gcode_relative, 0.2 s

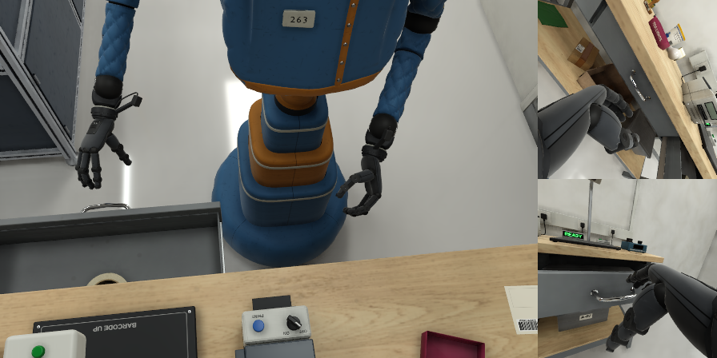R 227 -515 94, 60 20 -78, 70 -59 39, 96, tips 17 -13 122, 29 106 123, 6 107 125, -18 107 121. L 370 74 105, 47 -87 -13, -73 -47 49, 33, tips 17 -22 124, 26 -71 124, 6 -72 125, -15 -72 121. Camera 837 -227 1208, -44 9 -89, 11 99 5

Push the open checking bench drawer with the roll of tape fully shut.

T1 G91 G1 X-2.9 Y0.3 Z-8.6 A-2.7 B2.1 C2.3 S96.0
T2 G91 G1 X15.8 Y3.8 Z-6.5 A-4.5 B5.3 C3.7 S33.4
